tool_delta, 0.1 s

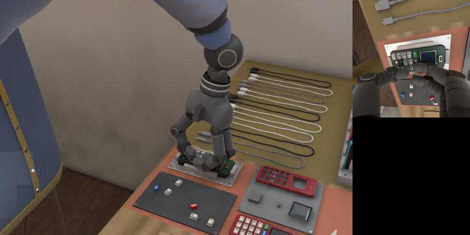R 51 549 723, -17 99 -3, 78 11 -62, 7, tips 0 -16 159, 15 15 161, -15 12 160. Camera 573, 0 52 86, 100 -1 0

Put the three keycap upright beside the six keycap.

R500500500500500500503t500499500i500503500m500501500
